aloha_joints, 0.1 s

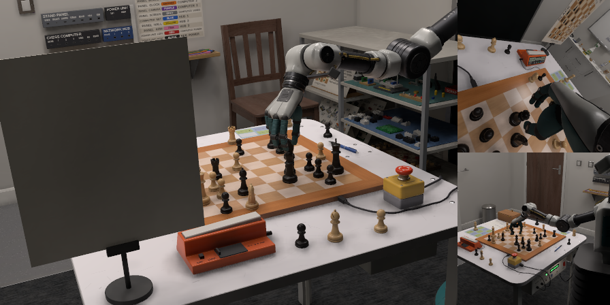R joints 57 16 51 23 -71 -23, 689 -353 119, 0 0 -100, 98 21 0, 37, tips 15 21 124, 23 73 125, 6 73 125, -10 40 66, -22 39 60. Torso joints 306. Base. Camera 1660 635 591, -58 -74 -33, -77 63 -7
[1.000, 0.273, 0.885, 0.409, -1.238, -0.398, 0.38, 0.015, 0.021, 0.124, 0.023, 0.073, 0.125, 0.006, 0.073, 0.125, -0.010, 0.040, 0.066, -0.022, 0.039, 0.060, 0.306, 0.000, 0.000, 0.000]

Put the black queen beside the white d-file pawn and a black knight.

[0.998, 0.271, 0.865, 0.411, -1.217, -0.405, 0.38, 0.015, 0.021, 0.124, 0.023, 0.073, 0.125, 0.006, 0.073, 0.125, -0.010, 0.040, 0.066, -0.021, 0.039, 0.060, 0.306, 0.000, 0.000, 0.000]
